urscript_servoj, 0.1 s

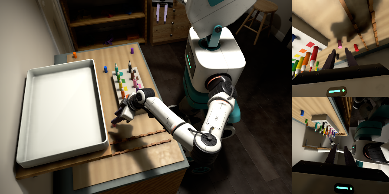R joints 118 110 -88 108 -22 97 120, 260 -335 270, 12 92 -37, -99 13 0, 31. L joints 115 62 -111 122 -106 59 -132, 521 222 86, 55 -17 -82, 29 96 0, 39. Torso joints 234. Base. Camera 403 792 929, -3 -64 -77, -100 4 0
servoj([2.0603, 1.9282, -1.5346, 1.8822, -0.3823, 1.6969, 2.0862]) # right
rq_move(194) # right
servoj([2.0034, 1.0809, -1.9387, 2.1259, -1.8415, 1.0361, -2.2966]) # left
rq_move(178) # left
set_torso([0.234])
set_base([0.000, 0.000, 0.0000])

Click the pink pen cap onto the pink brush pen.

servoj([1.9664, 1.0698, -1.9498, 2.1132, -1.8826, 1.0085, -2.2808]) # left
